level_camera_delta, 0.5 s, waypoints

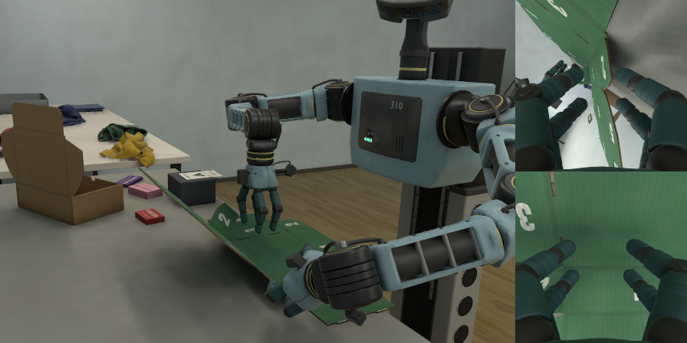R 10 365 1007, 0 100 -3, 48 -2 -88, 49, tips 19 -33 131, 19 33 131, -19 33 131, -19 -33 131. L 65 365 719, -25 46 85, -63 59 -51, 31, tips 19 22 131, 19 -25 132, -19 -23 131, -19 25 131. Base. Camera 1210, 1 24 97, 100 -2 0

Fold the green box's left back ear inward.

R498515495501502500501t500500500i500500500m500500500r500500500 L500500501500500500485t500494498i500513497m500512497r500488497 B500500500
